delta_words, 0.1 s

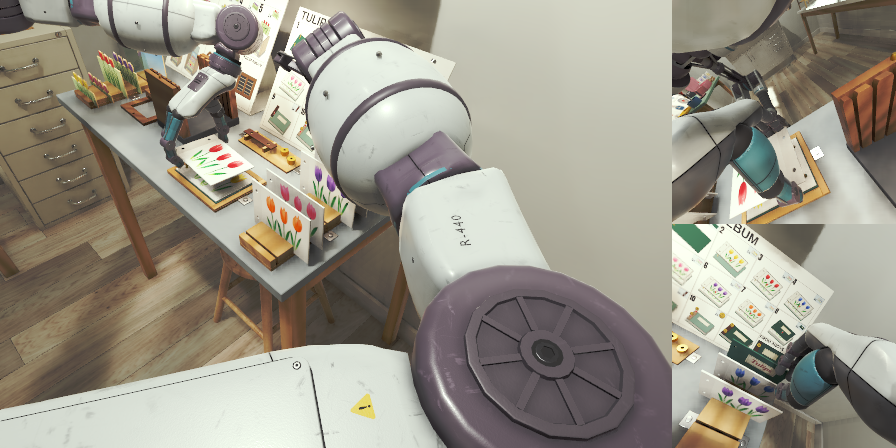R 75 433 629, 1 100 2, 69 -2 72, 13, tips 21 41 153, 34 75 155, 9 75 154. L -266 516 765, -1 100 0, 69 1 72, 99, tips 22 0 153, 31 -120 154, 6 -120 154. Base. Camera 578, 4 69 72, 100 -6 0

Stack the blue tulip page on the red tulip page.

R down 14 away 2 ccw 1 close 1t500500500m500500500 L left 1 down 3 ccw 1 tipright 1 close 15t500487501i500508501m500503500 B500500500
